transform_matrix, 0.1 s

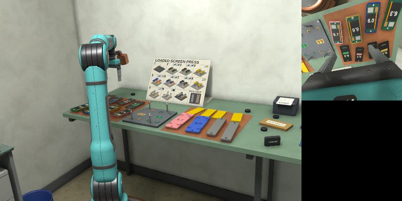R 676 152 211, 0 0 -100, 34 94 0, 98. Base. Camera -1101 -532 683, 92 23 -32, 22 -97 -7
matrix: -0.941 0.338 -0.001 0.676 0.338 0.941 0.001 0.152 0.001 0.001 -1.000 0.211; gripper: 0.098
base: 0.000 0.000 0.000

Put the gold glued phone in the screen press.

matrix: -0.935 0.355 0.000 0.656 0.355 0.935 -0.004 0.177 -0.002 -0.004 -1.000 0.165; gripper: 0.091
